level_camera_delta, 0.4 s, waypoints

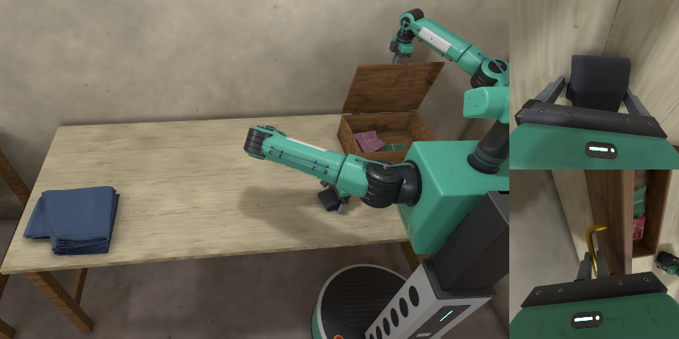R 640 800 1363, 0 100 0, 11 0 -99, 10. L 377 1155 892, -5 100 -1, -21 0 98, 110. Base. Camera 1169, 3 74 67, 100 -3 0

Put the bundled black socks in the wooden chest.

R499498500500500500497 L500501499500500500492
